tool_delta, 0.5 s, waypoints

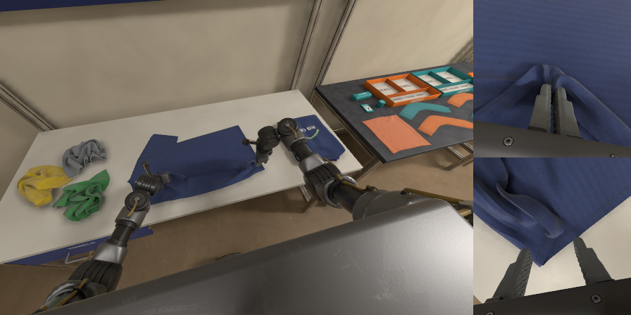R 107 711 501, -10 98 19, 2 -19 98, 54. L -375 756 425, -17 77 62, 96 0 27, 6. Base. Head -14 54. Camera 1601, 0 81 58, 100 0 0

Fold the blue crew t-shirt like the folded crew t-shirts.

R503513502507494469500 L500500500500500500501 B500500500
